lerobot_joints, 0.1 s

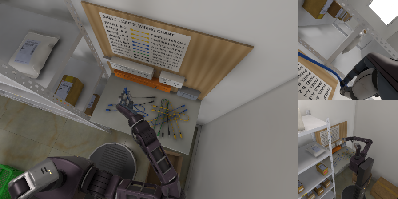R joints 159 76 -130 126 -45 14 75, 452 -149 1354, 97 26 0, -26 97 2, 1, tips 10 30 105, 13 48 106, 6 37 53, -8 36 47, -18 35 43. Torso joints 698. Base. Camera 250 -314 1977, 31 10 -94, 31 -95 1
{"j1.pos": 159.3, "j2.pos": 75.5, "j3.pos": -130.3, "j4.pos": 126.1, "j5.pos": -45.2, "j6.pos": 13.9, "j7.pos": 74.7, "grip.pos": 1, "thumb_x.pos": 10.3, "thumb_y.pos": 29.7, "thumb_z.pos": 104.5, "index_x.pos": 13.2, "index_y.pos": 48.2, "index_z.pos": 105.7, "middle_x.pos": 5.7, "middle_y.pos": 37.5, "middle_z.pos": 53.2, "ring_x.pos": -8.4, "ring_y.pos": 36.1, "ring_z.pos": 47.4, "little_x.pos": -18.1, "little_y.pos": 35.1, "little_z.pos": 43.1, "t1.pos": 697.9, "forward.pos": 0.0, "left.pos": 0.0, "turn_left.pos": 0.0}

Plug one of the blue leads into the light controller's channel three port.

{"j1.pos": 151.4, "j2.pos": 76.5, "j3.pos": -122.0, "j4.pos": 132.5, "j5.pos": -52.0, "j6.pos": 19.2, "j7.pos": 84.5, "grip.pos": 0, "thumb_x.pos": 13.4, "thumb_y.pos": 45.8, "thumb_z.pos": 98.4, "index_x.pos": 16.2, "index_y.pos": 32.6, "index_z.pos": 98.9, "middle_x.pos": 5.6, "middle_y.pos": 37.4, "middle_z.pos": 52.7, "ring_x.pos": -8.5, "ring_y.pos": 36.2, "ring_z.pos": 46.9, "little_x.pos": -17.8, "little_y.pos": 35.1, "little_z.pos": 43.1, "t1.pos": 698.4, "forward.pos": 0.2, "left.pos": 0.2, "turn_left.pos": 0.0}
